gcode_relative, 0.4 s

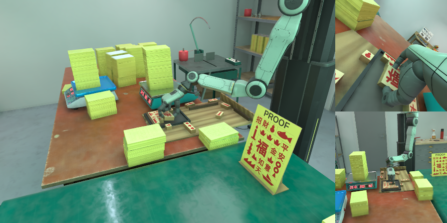R 469 -402 817, 19 -7 -98, 95 -22 20, 34, tips 21 20 137, 20 93 138, 8 54 76, -13 51 68. Base. Camera 1111 614 1439, -48 -76 -44, -83 55 -4

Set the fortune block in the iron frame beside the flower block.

G91 G1 X3.0 Y-6.3 Z-1.6 A0.0 B0.0 C0.0 S19.2
